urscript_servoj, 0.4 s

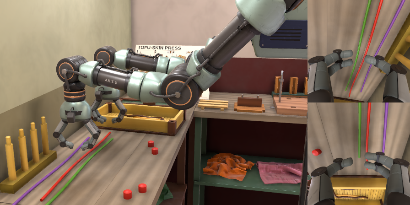R joints 35 -14 64 -11 -100 6, 590 -116 877, 0 1 -100, 100 0 0, 24, tips 0 -21 129, 12 20 131, -12 20 131. L joints 35 -13 64 -11 -100 -162, 593 130 876, 0 0 -100, 98 21 0, 24, tips 0 21 129, 12 -20 131, -12 -20 131. Torso joints 774. Base. Camera 145 1047 1278, 23 -94 -26, -97 -23 0
servoj([0.6154, -0.2463, 1.1197, -0.1937, -1.7463, 0.1080]) # right
rq_move(207) # right
set_thumb([0.000, -0.021, 0.129]) # right
set_index([0.012, 0.020, 0.131]) # right
set_middle([-0.012, 0.020, 0.131]) # right
servoj([0.6188, -0.2254, 1.1169, -0.1864, -1.7413, -2.8305]) # left
rq_move(206) # left
set_thumb([0.000, 0.021, 0.129]) # left
set_index([0.012, -0.020, 0.131]) # left
set_middle([-0.012, -0.020, 0.131]) # left
set_torso([0.774])
set_base([0.000, 0.000, 0.0000])

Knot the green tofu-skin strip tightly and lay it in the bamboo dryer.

servoj([0.6140, -0.2394, 1.0661, -0.1959, -1.6912, 0.1052]) # right
rq_move(206) # right
set_thumb([0.000, -0.021, 0.130]) # right
set_middle([-0.012, 0.019, 0.131]) # right
servoj([0.6079, -0.2214, 1.0782, -0.1823, -1.6923, -2.8163]) # left
set_index([0.012, -0.019, 0.131]) # left
